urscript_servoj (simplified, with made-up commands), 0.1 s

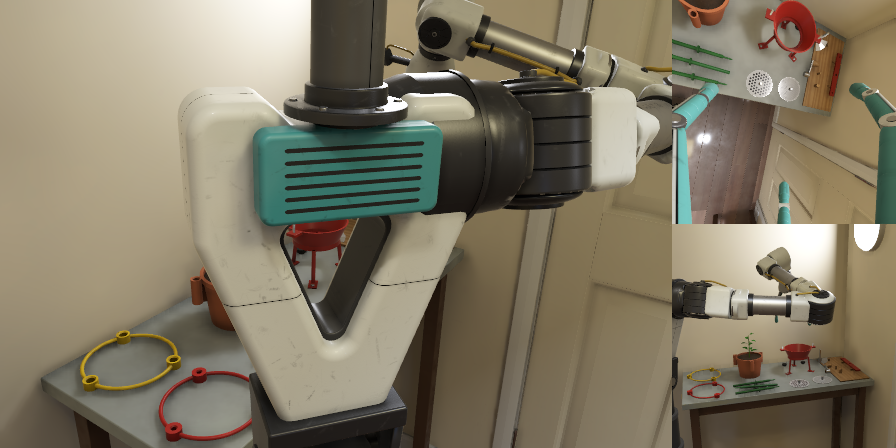R joints 75 71 -56 132 73 -98 122, 539 -350 1208, 44 -9 -89, 33 -91 26, 175, tips 0 -96 200, 83 48 200, -83 48 200. Torso joints 465. Base. Camera -425 133 1488, 87 -30 -38, -32 -95 2
servoj([1.3071, 1.2434, -0.9853, 2.3112, 1.2783, -1.7153, 2.1300])
rq_move(0)
set_thumb([0.000, -0.096, 0.200])
set_index([0.083, 0.048, 0.200])
set_middle([-0.083, 0.048, 0.200])
set_torso([0.465])
set_base([0.000, 0.000, 0.0000])

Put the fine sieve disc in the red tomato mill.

servoj([1.3082, 1.2425, -0.9853, 2.3147, 1.2772, -1.7173, 2.1333])
set_base([0.005, -0.029, 0.0898])
